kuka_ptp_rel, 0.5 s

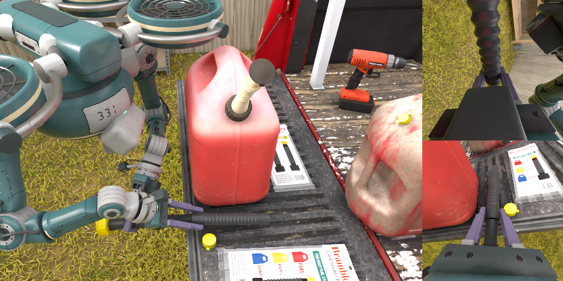R joints 24 27 -43 112 -140 52 21, 389 16 828, 50 66 -56, 59 -73 -33, 33. L joints -5 12 -40 120 32 -56 58, 250 -94 787, 31 -79 -53, 17 -50 85, 31. Torso joints 482. Camera 708 -337 1516, -46 59 -66, 78 62 0

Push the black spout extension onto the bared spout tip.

R: PTP_REL {A1 -8.64, A2 1.61, A3 1.98, A4 3.23, A5 -6.63, A6 -9.40, A7 0.35}
R: GRIP(0.5)
L: GRIP(1.1)
